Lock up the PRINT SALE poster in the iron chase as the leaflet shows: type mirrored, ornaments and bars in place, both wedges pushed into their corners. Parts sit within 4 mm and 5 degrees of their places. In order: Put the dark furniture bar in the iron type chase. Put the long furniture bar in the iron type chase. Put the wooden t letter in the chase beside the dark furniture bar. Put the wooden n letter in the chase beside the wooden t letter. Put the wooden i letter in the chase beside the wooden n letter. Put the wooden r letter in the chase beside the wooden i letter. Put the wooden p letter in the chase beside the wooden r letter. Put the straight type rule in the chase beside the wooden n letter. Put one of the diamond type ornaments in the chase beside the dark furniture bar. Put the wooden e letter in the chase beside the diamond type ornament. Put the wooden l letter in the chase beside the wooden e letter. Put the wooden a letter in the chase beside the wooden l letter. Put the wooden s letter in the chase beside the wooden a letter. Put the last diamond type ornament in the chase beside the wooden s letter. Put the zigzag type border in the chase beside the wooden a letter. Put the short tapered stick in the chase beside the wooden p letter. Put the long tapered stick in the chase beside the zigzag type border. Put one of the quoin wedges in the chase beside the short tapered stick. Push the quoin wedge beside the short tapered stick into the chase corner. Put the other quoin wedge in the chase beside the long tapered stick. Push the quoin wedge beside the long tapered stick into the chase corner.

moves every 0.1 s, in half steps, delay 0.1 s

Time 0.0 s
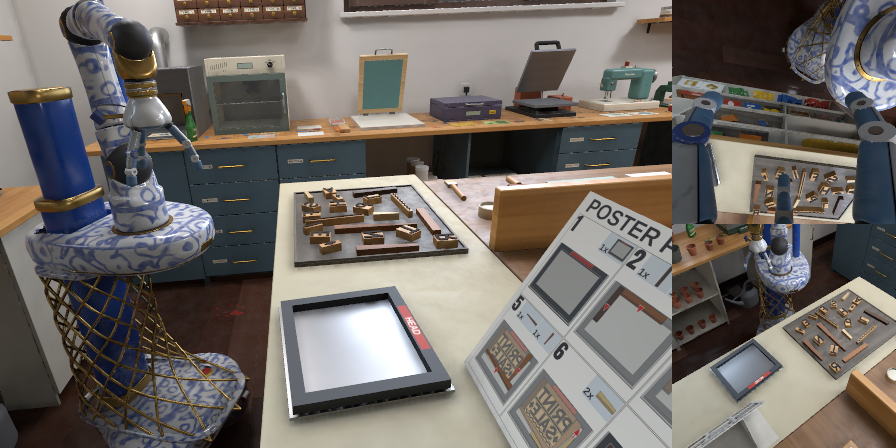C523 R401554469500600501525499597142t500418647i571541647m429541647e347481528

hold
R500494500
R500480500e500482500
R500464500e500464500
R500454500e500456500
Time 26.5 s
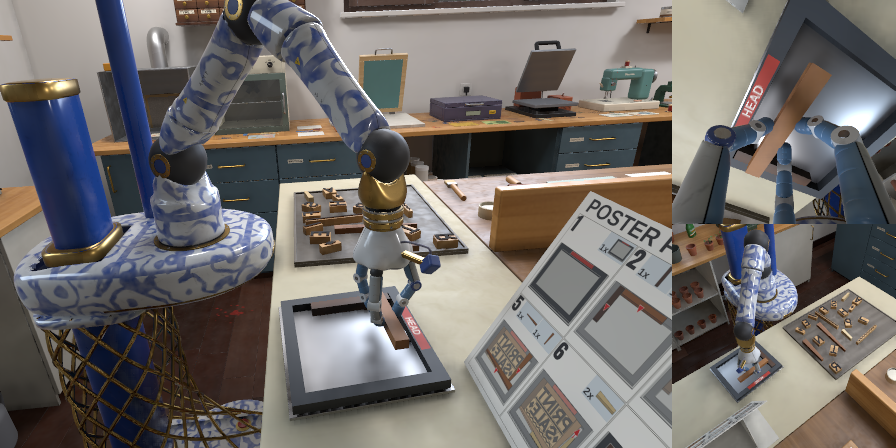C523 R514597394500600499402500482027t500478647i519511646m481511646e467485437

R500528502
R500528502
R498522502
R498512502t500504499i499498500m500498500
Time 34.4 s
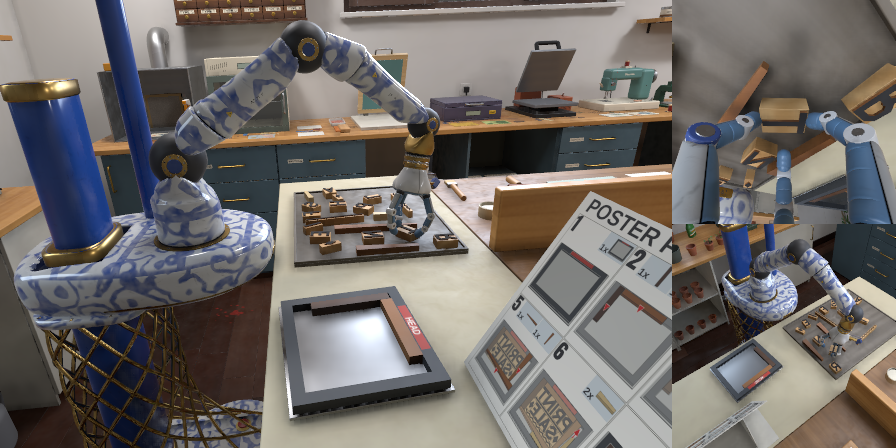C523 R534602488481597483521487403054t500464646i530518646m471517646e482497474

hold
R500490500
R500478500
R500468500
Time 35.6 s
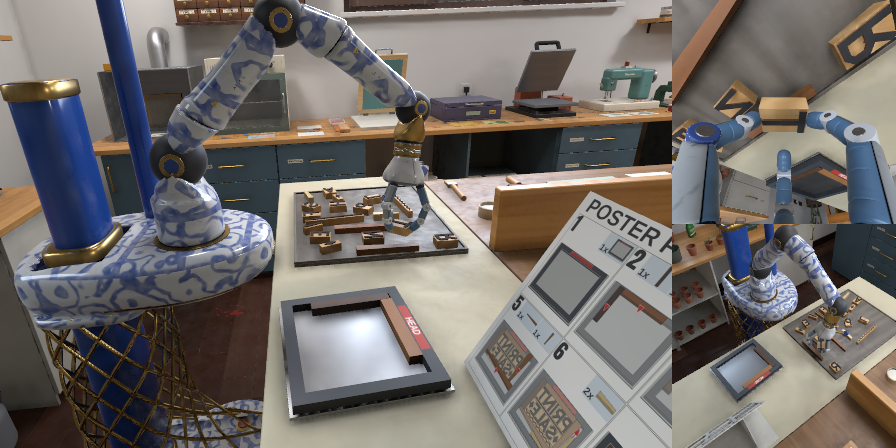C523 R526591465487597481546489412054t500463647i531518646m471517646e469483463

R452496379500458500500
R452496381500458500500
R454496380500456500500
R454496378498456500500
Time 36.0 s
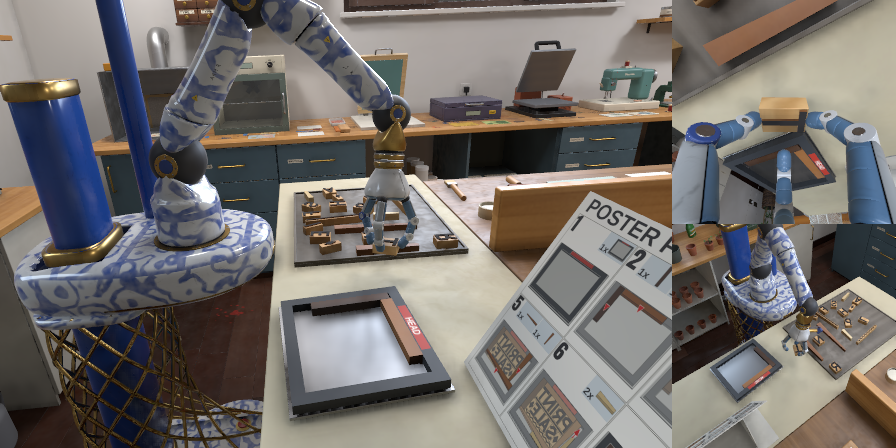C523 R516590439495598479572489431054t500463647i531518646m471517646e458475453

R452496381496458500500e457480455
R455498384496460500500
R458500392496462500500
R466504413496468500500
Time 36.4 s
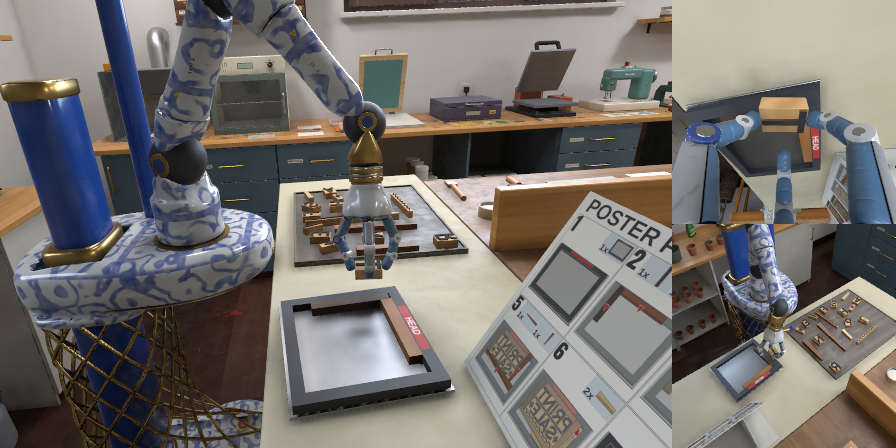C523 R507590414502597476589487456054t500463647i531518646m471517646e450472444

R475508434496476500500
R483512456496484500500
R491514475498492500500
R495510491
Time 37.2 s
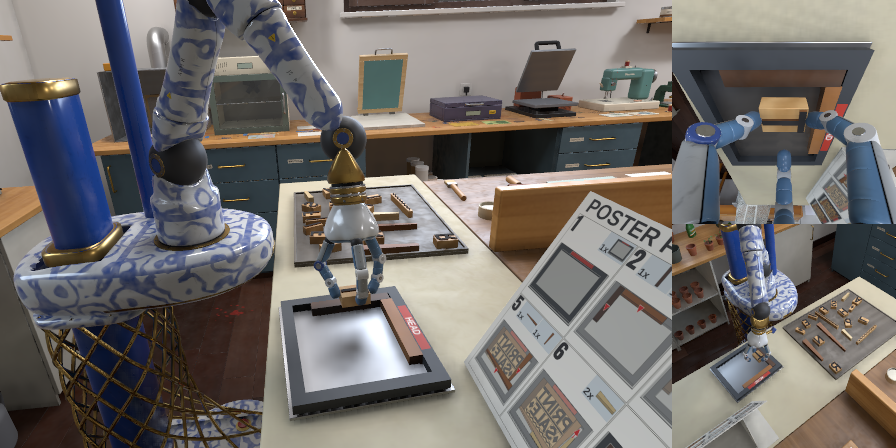C523 R503593404505597475594487468054t500463647i531518646m471517646e448473440

R500514502
R500520502
R500524500498500500500
R500526500
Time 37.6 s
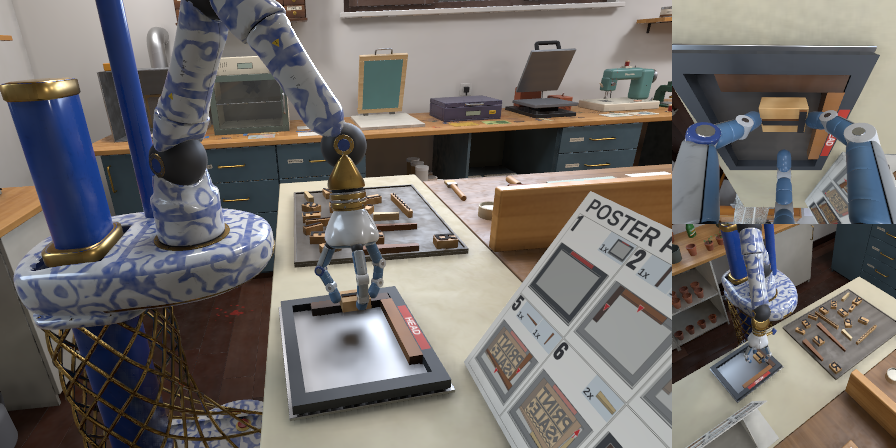C523 R503597404505597475594487469054t500463647i531518646m471517646e451474439

R502526502500500500500
R500520504
R498512504i499498500
Rt500501500i500499500
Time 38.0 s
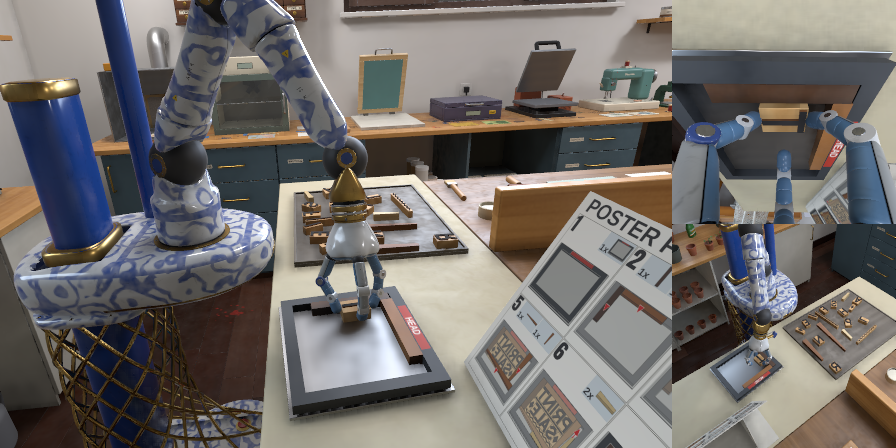C523 R503601404505597474594487469054t500463647i531518646m471517646e454476439

Rt500499500i501500500
R500500502t500498500i501500500m499501500
Rt500497500i502501500m498501500
Ri502501500m497502500
Rm497502500
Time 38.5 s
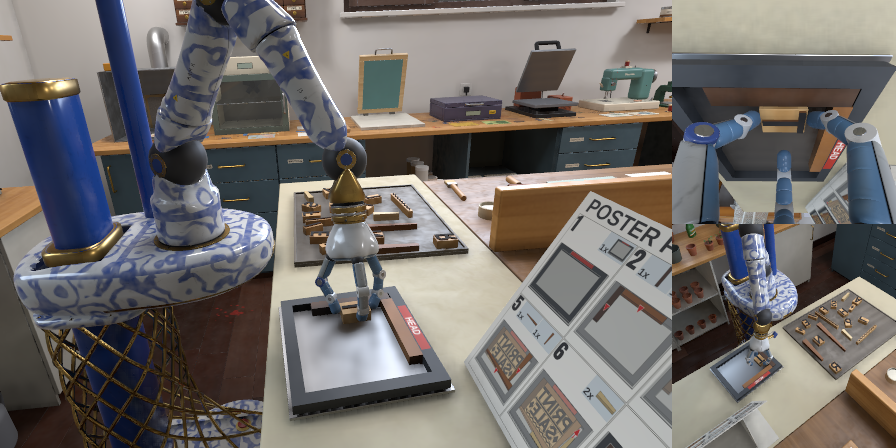C523 R503602405505597474594487469058t500461647i532519646m470518646e455476439

Rm497502501
Ri501500500
Rm498501501
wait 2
R500492500
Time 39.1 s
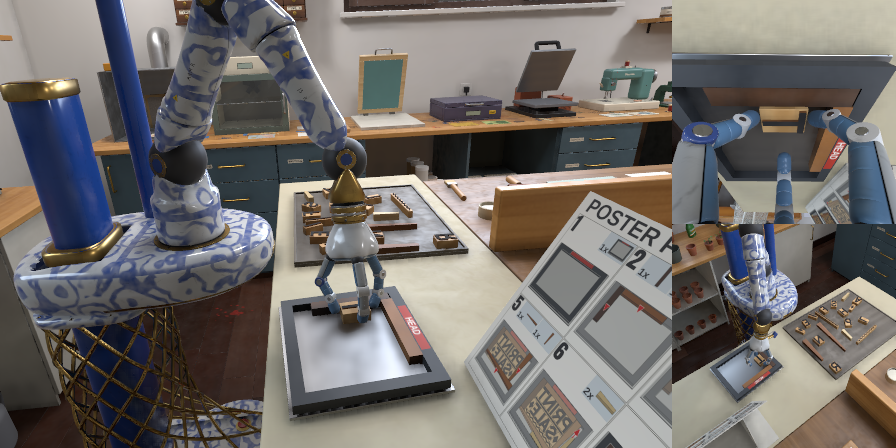C523 R503602405505597474594487469062t500460647i534520646m466520647e455476439

R500484500
R500476500
R500472502t500498500i503502500m497501500
R502474514t500497500
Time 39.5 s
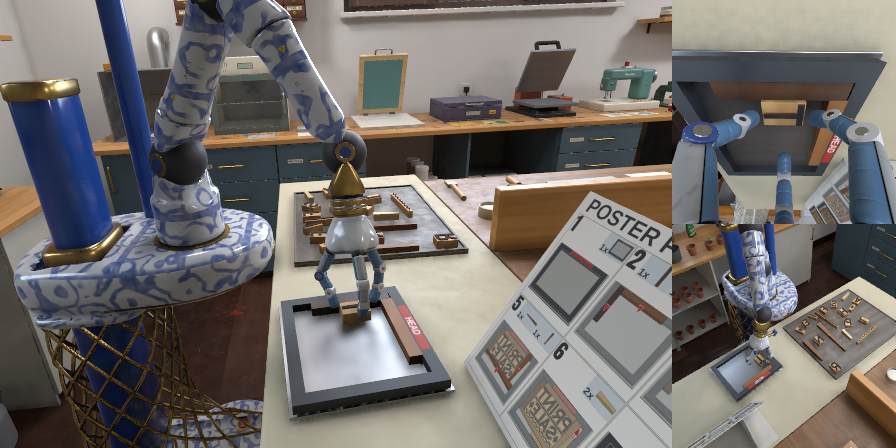C523 R503597405505597474594487469063t500460647i534520646m466520647e451474440

R505478530500502500500
R510482553m499501500
R515484577500502500500
R518486603500504500500
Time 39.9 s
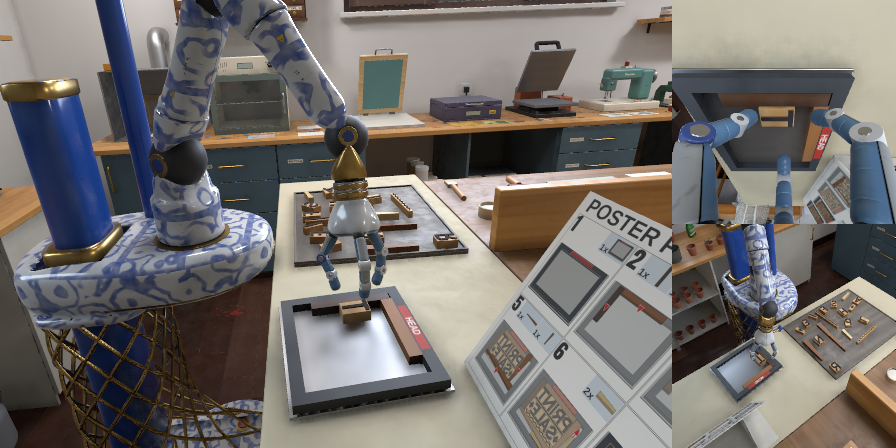C523 R505593416505596474594487468068t500458647i537521646m464521647e449472446

R520488621500506500500
R520490629502506502500
R522492628502504502500
R522494628502504500500e516508532
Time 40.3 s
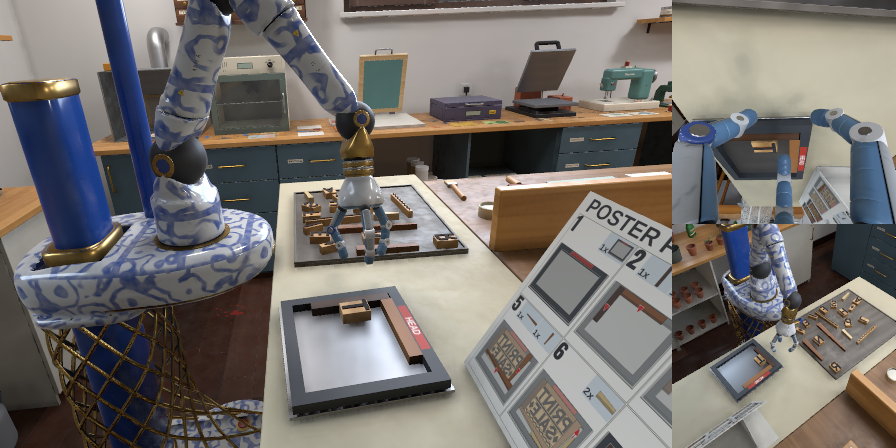C523 R509591442504596474593487464068t500458647i537521646m464521647e451471455

R522494628502506500500
R522494624502506500500
R519496617500504500500
R515502595500504500500
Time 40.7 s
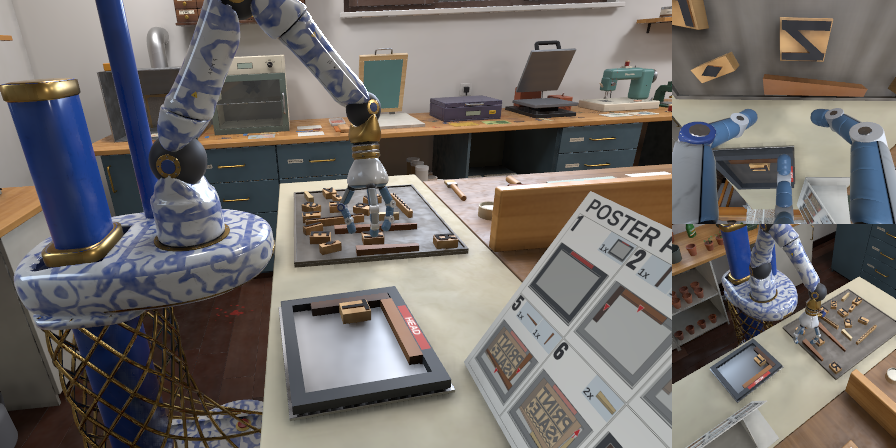C523 R513589469503596474591487461068t500458647i537521646m464521647e456474463

R512506571
R509510545
R505514526502500500500
R501510510
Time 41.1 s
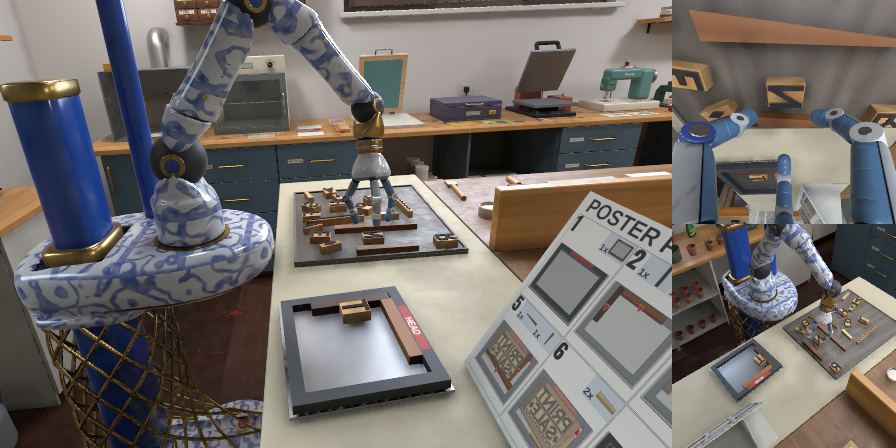C523 R515592480502596474591487460068t500458647i537521646m464521647e460477468

hold
hold
R502508498
R504518496
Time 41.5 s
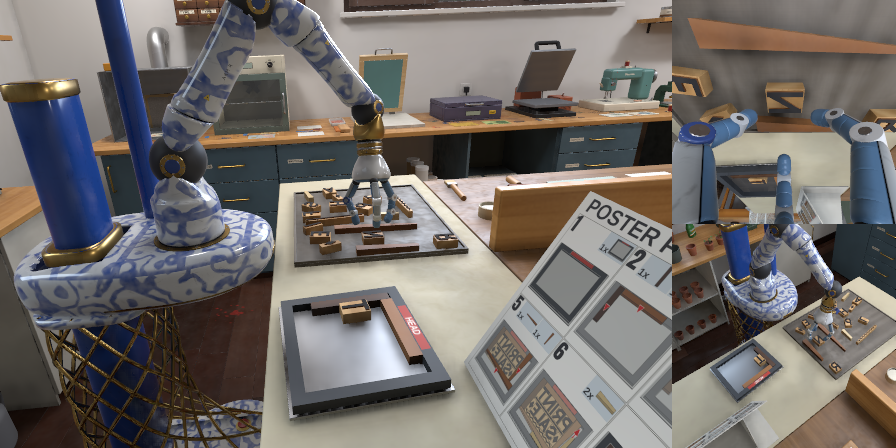C523 R515593480502597474591487459068t500458647i537521646m464521647e461477468

R502526498500498500500
R500530498
R500530500
R500526500t500503500i498499500m502498500
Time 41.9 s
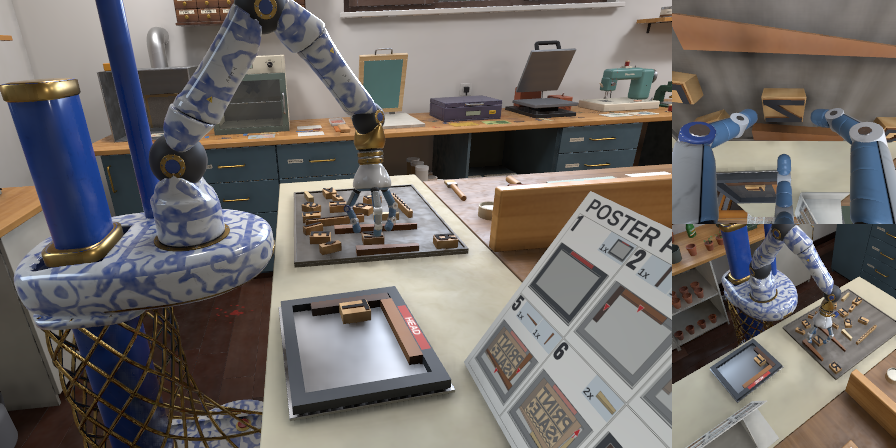C523 R515599480502597474591487460068t500458647i537521646m464521647e464480469

R500520500t500508500i493496500m507496500
R500512500t500512500i490494500m510494500
R498506500t500512500i490494500m511494500
Rt500501499i499499499m501499499
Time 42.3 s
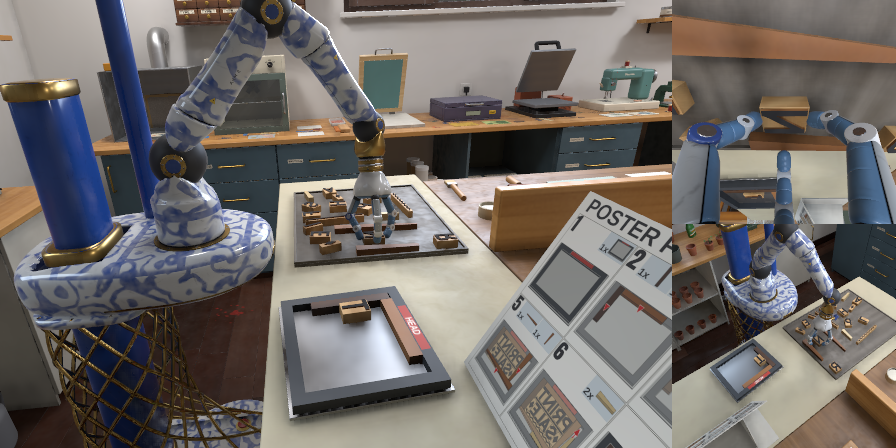C523 R515602480502597474591487460052t500466647i531519647m472516647e466481470

Rt500501499i498497499m500500499
Ri498496498
Rt500505499i494494499m503498499
Ri495494499
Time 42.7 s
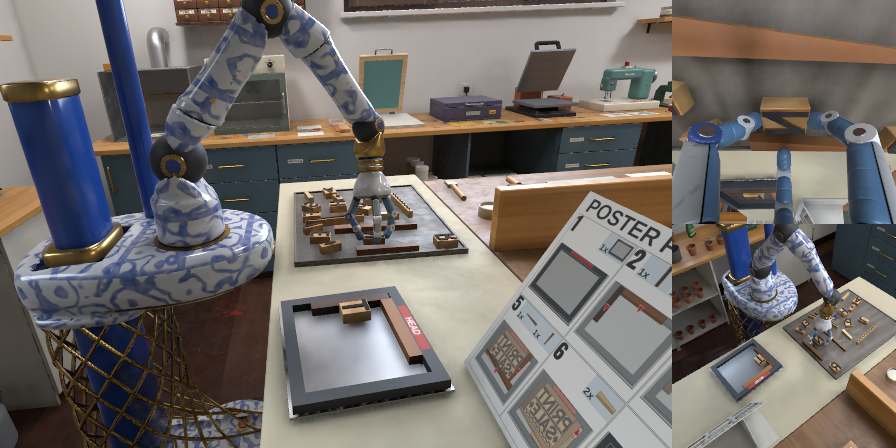C523 R515602480502597474591487460052t500465647i531519646m473516646e466481470

hold
hold
R500490500
R500478500
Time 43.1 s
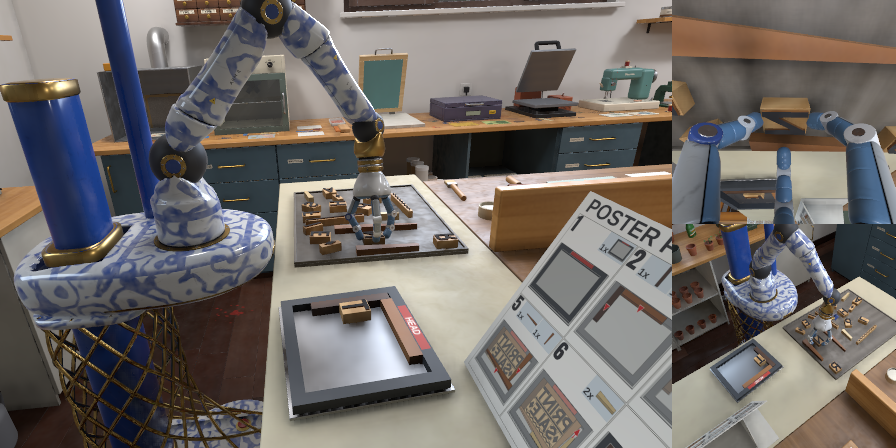C523 R515601480502597474591487460050t500465647i531519647m475514645e466481470

R500466498
R500460496
R498466486
R497476470
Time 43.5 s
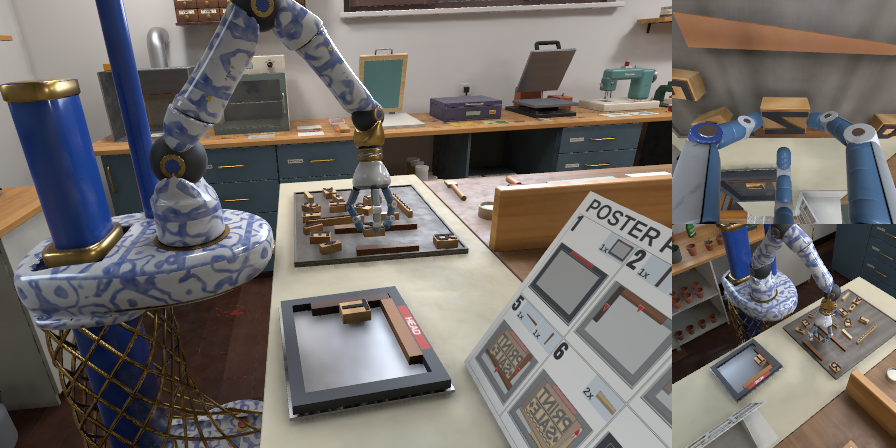C523 R515594479503597474591487460050t500465647i531519647m475514645e461477468

R494482448
R492486426500498500500
R487490403500496500500
R483492385e473484455
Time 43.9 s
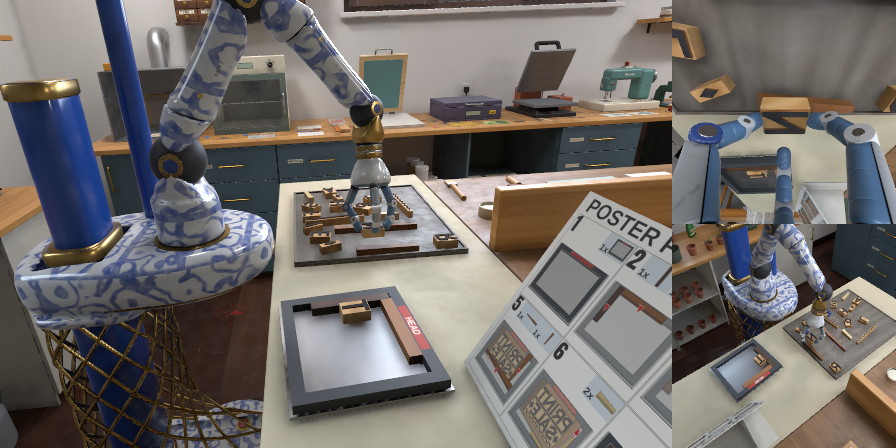C523 R513591464503597475591487462050t500465647i531519647m475514645e456474462

R482494379498496500500e475486453
R482496377
R482498377500496502500
R484496377500496502500
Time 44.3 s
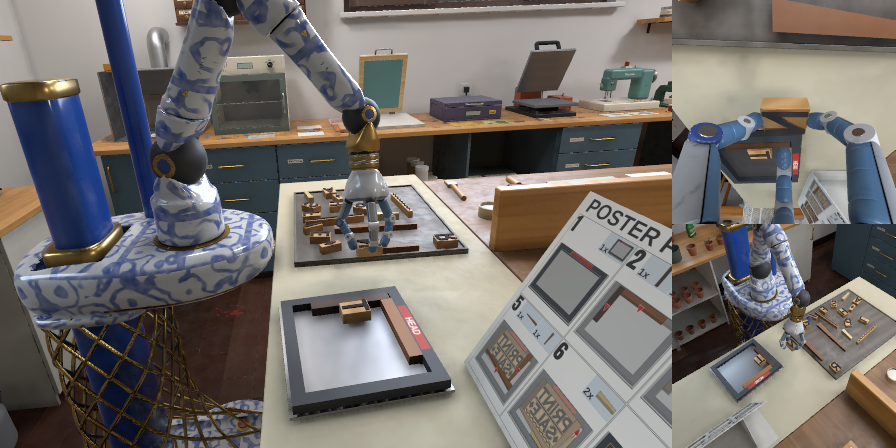C523 R510590437503597475593487464050t500465647i531519647m475514645e451471452

R484496377498496500500
R482496379
R483498383498498500500
R484500391498496500500
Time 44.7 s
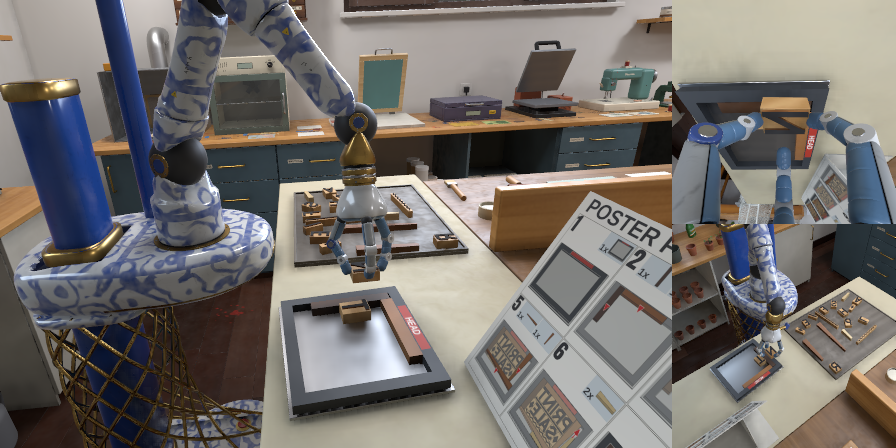C523 R507590412504597475593488466050t500465647i531519647m475514645e449472444

R488504409
R490508431
R495512456
R497514476
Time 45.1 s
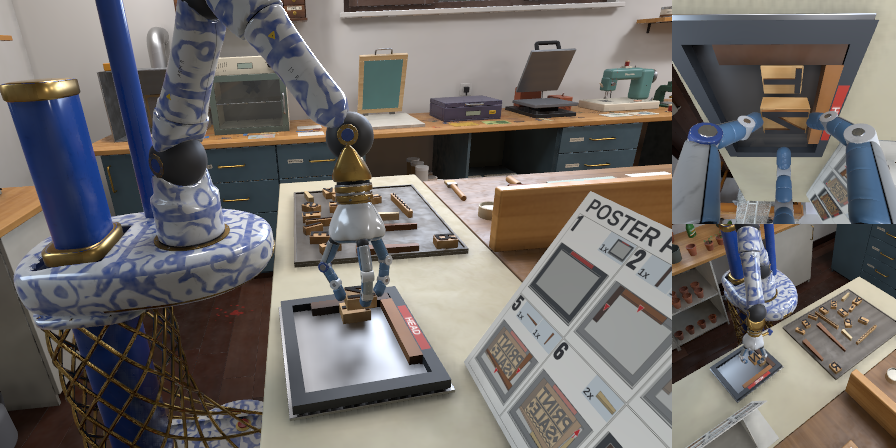C523 R505591396504597475594487468050t500465647i531519647m475514645e449474437

R499510490500498500500
hold
hold
hold
R498506502
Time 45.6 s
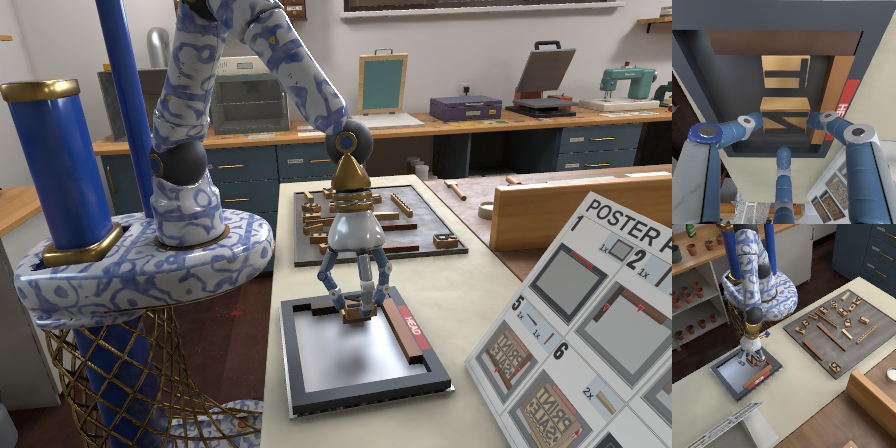C523 R504593395504597475594487469050t500465647i531519647m475514645e450475436

R498514502
R500522500
R500526500
R500528502
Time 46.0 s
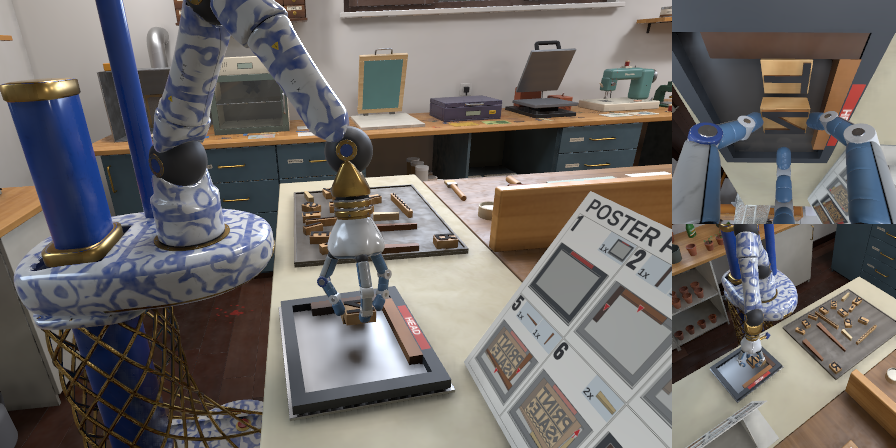C523 R504597395504597475594488468050t500465647i531519647m475514645e453476435

R500528502
R500520502
R498512504500500498500t500503499i497495499
R498504504t500501500i499498500
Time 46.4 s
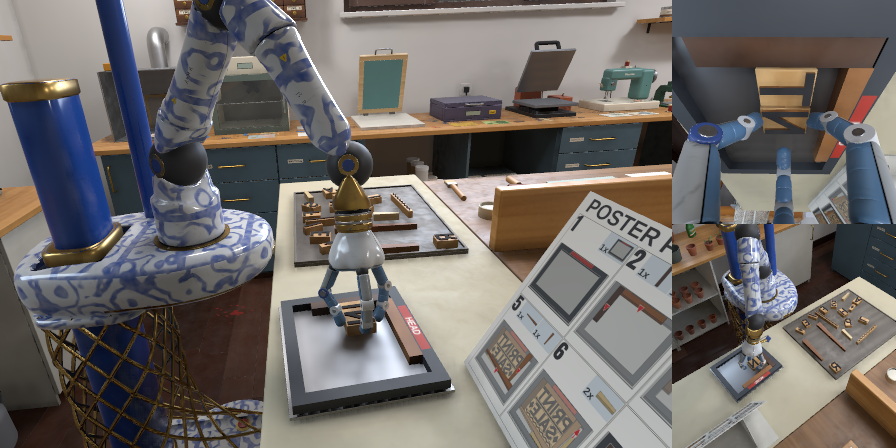C523 R504602395505597475594487468050t500465647i531519647m475514645e456478434

Rt500499500i501500500
R500500502t500498500i501501500m499501500
Rt500498500i502501500m498501500
Rt500498500i502501500m497502500
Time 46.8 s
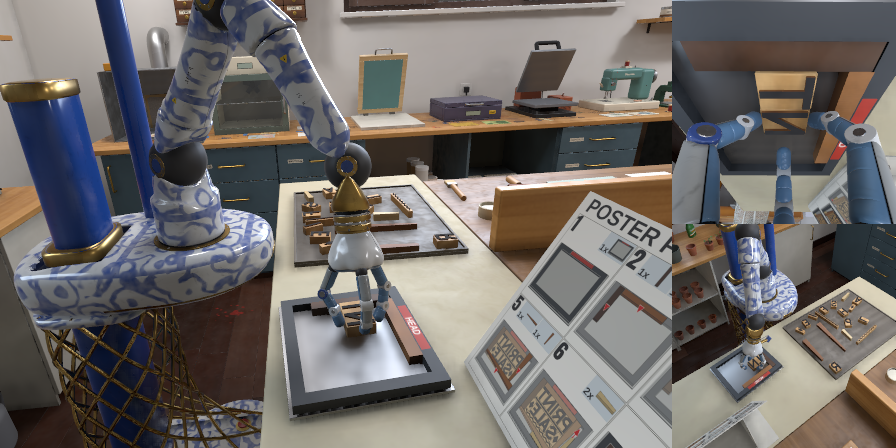C523 R504602396505597475594487469053t500463647i532520647m474515645e456478435

Rt500496500i504502500m496502500
Rt500497500i502500500m494504501
Rm494504501
Ri500499500m495503501
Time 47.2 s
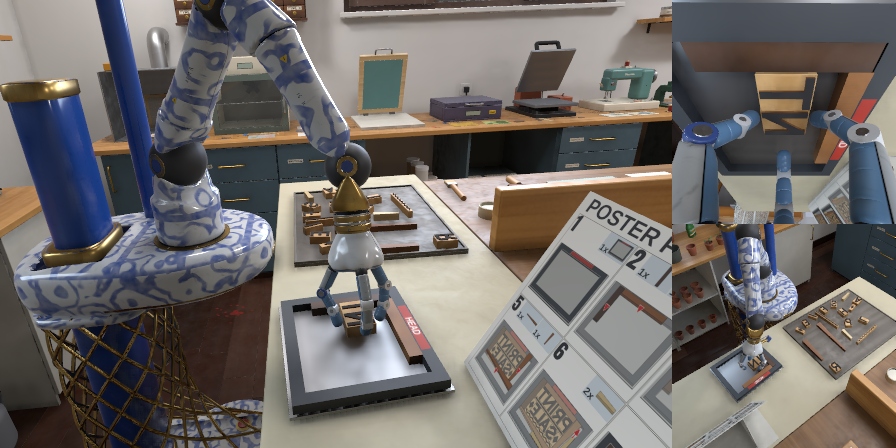C523 R504602396505597475594487468061t500460647i535521647m469518646e456478435

hold
Ri500499500
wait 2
R500492500
R500484500
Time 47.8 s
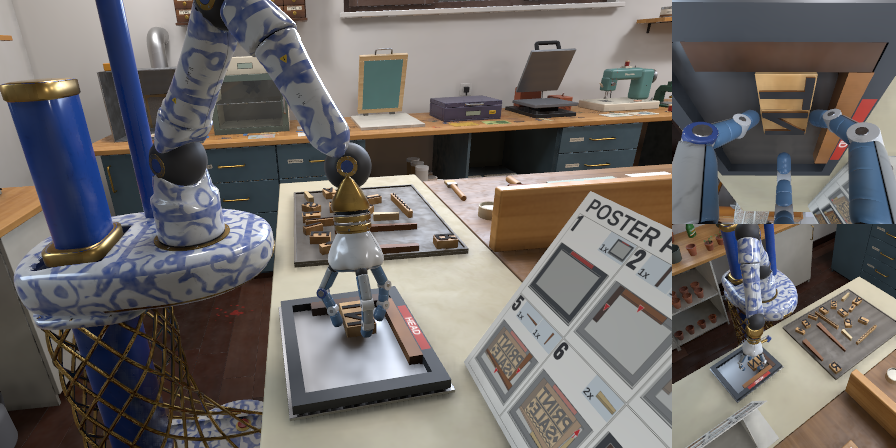C523 R504601396505597475594487468063t500460647i535520647m466520646e455478435

R500476500
R498474502t500498500i502501500m497502500
R498474514502510500500t500497500
R493478529506520497500
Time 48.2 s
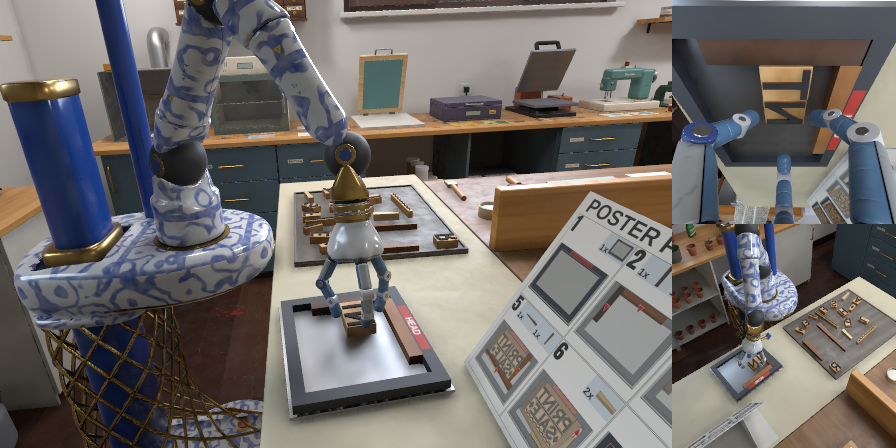C523 R504596397505597475593487466066t500459647i536521647m464521646e452475437

R487482550509536495500t500499500
R482486570513552492500
R476488593515570492500
R472490612519582494500e474482535
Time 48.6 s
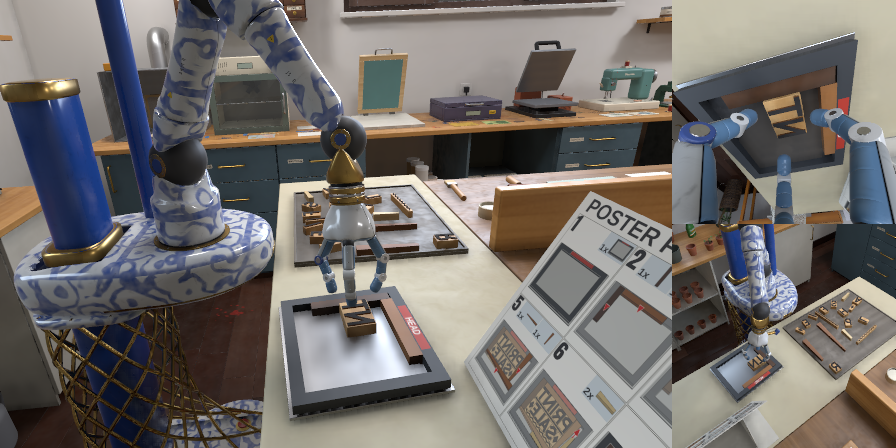C523 R500593412502598482574486434068t500458647i536521647m463521646e448472444

R471492620520588496500
R469494620520592498500
R471494620518592502500
R469494620517590506500
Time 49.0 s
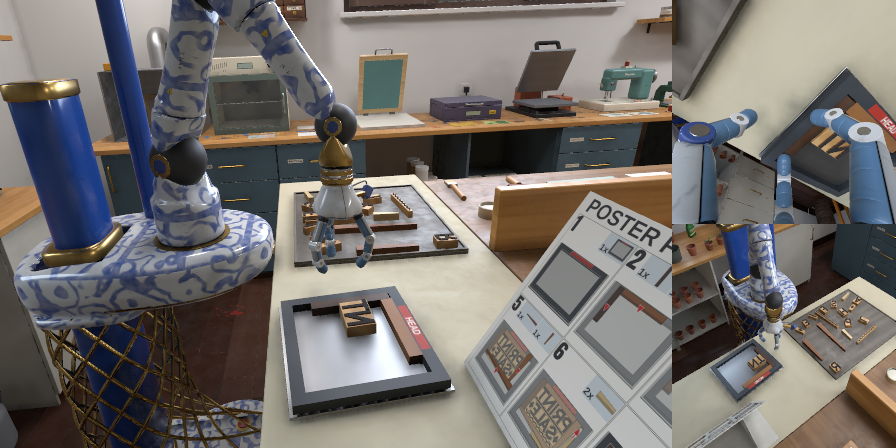C523 R493591437496600496516496401068t500458647i536521647m463521646e443468452

R469494622515590508500
R469496622515592510500
R469496622514592515500
R471496620514590517500
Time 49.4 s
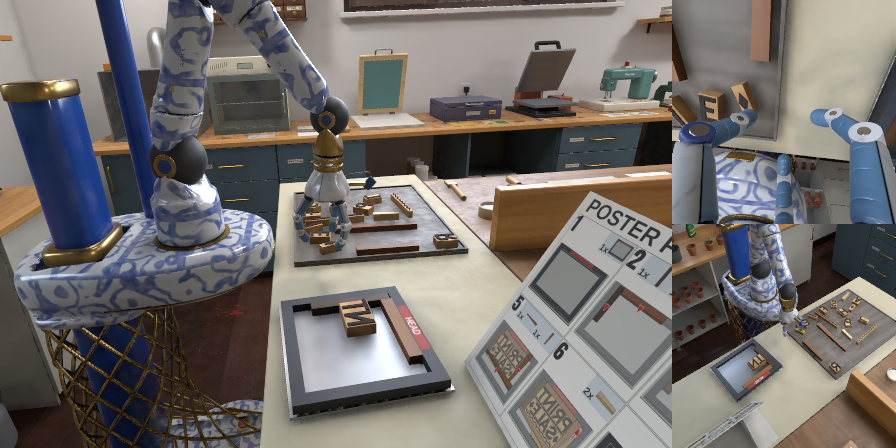C523 R486590464490599509452504413068t500458647i537521647m463521646e439467458

R471494622512590521500
R469494620511588523500
R471498616509584525500
R474500608507578527500
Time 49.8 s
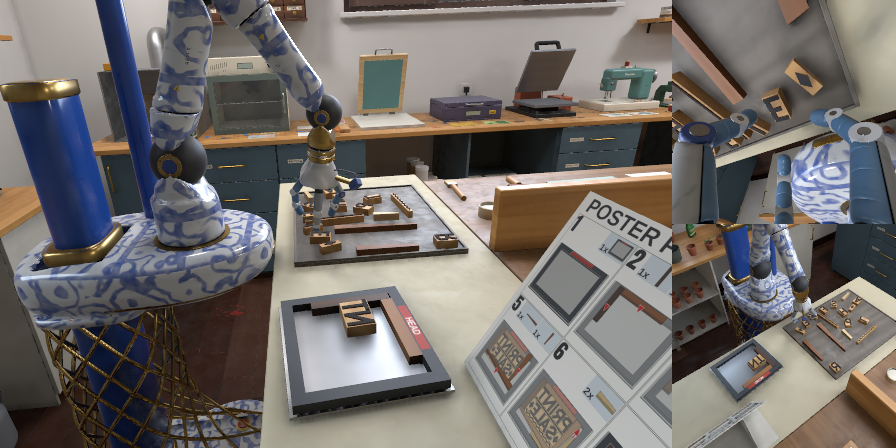C523 R480589489486596523409496459068t500458647i537521647m463521646e438467463

R478502591507564525500
R484506570504550520500
R489512546503532512500
R495516525503518508500
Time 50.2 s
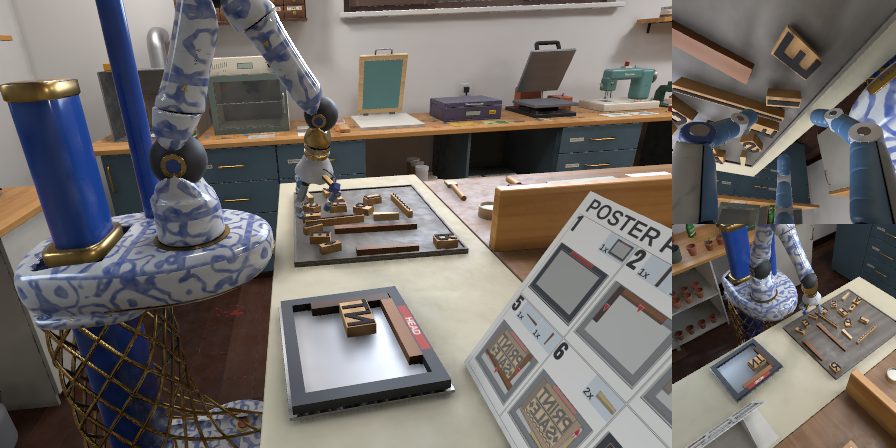C523 R476591505482593531402483495068t500458647i537521647m463521646e442468466

R497510508
hold
hold
hold
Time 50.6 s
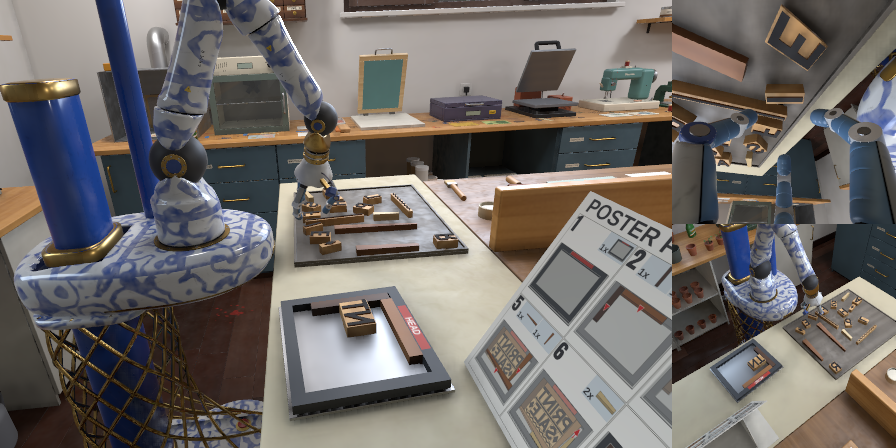C523 R476592506481593533402481498068t500458647i537521647m463521646e443468467

R500508500
R498516498
R498524498
R500528500e525510511
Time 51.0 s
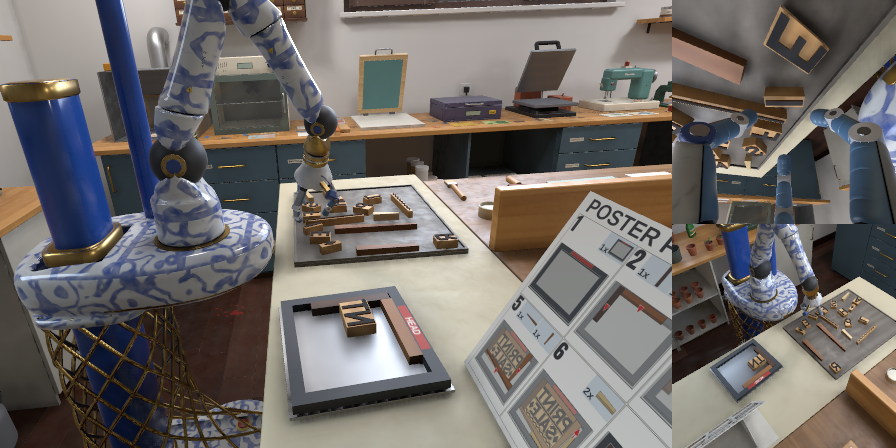C523 R475595506481593533402481498068t500458647i537521647m463521646e446469467

R500528500
R500524500t500503500i497498500m502499500
R500518500t500509500i492496500m507496500
R500512500t500512500i489494500m510494500
